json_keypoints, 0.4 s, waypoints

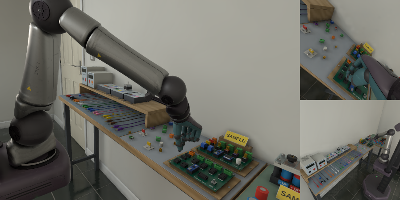R 438 -297 75, -3 0 -100, 99 12 -3, 0, tips 15 41 123, 18 52 126, 7 44 68, -10 41 60, -21 40 55. Base. Camera -22 -639 375, 65 72 -24, 75 -66 6
{"arm": {"points": [441.7, -296.2, 194.6, 428.1, -297.9, 75.0, 447.9, -295.4, 74.3], "thumb": [14.9, 41.0, 123.5], "index": [17.6, 52.5, 125.6], "middle": [6.6, 44.0, 68.1], "ring": [-9.6, 40.9, 60.4], "little": [-20.9, 40.0, 54.8]}, "base": [0.0, 0.0, 0.000]}

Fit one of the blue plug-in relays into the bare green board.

{"arm": {"points": [441.7, -296.2, 194.5, 428.1, -298.0, 74.8, 447.9, -295.6, 74.2], "thumb": [14.8, 45.1, 123.2], "index": [17.9, 49.7, 124.6], "middle": [6.6, 44.1, 68.4], "ring": [-9.7, 40.9, 60.9], "little": [-20.8, 39.5, 54.9]}, "base": [-0.1, 106.8, 0.002]}
